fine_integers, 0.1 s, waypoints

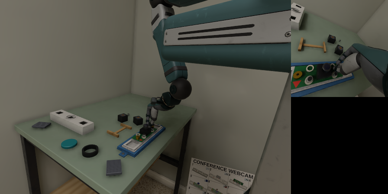R 377 21 841, 10 17 -98, 97 -24 6, 0, tips 16 35 124, 16 56 125, 6 45 67. Base. Camera -107 387 1133, 79 -55 -26, -55 -83 8
37677,2100,84147,-24004,-18959,-2889,48,1587,3471,12382,1619,5580,12454,645,4458,6680,0,0,0

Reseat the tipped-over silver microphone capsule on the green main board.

37681,2081,84766,-24041,-19006,-2808,0,1578,3742,12314,1637,5574,12423,642,4461,6673,1,1,12
